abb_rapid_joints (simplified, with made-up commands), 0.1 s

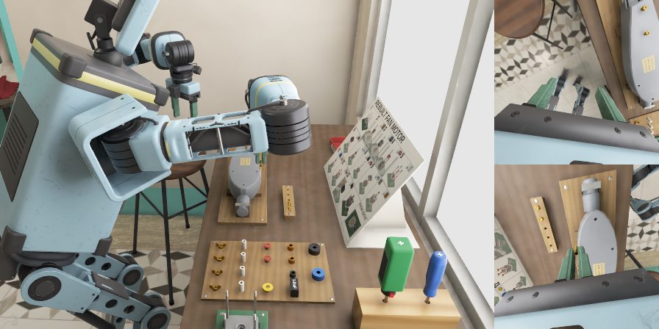R joints 133 43 -103 113 -82 84 11, 465 -189 127, -2 -1 -100, -84 55 1, 8. L joints 124 32 -79 126 -79 98 -72, 371 99 186, 0 0 -100, 24 -97 0, 75. Torso joints 376. Base. Camera -176 -1042 716, 50 71 -49, 82 -57 0
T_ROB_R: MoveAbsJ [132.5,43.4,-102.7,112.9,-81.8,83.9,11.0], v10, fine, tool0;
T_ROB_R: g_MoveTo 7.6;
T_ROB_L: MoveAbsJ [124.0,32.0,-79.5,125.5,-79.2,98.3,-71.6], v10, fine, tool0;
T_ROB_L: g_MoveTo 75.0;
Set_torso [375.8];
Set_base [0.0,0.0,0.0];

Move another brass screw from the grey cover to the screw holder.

T_ROB_R: MoveAbsJ [131.6,46.6,-105.8,109.0,-83.5,81.8,5.3], v300, fine, tool0;
T_ROB_R: g_MoveTo 0.0;
T_ROB_L: MoveAbsJ [124.0,31.9,-79.5,125.5,-79.2,98.4,-71.7], v10, fine, tool0;
Set_base [0.1,0.2,0.0];
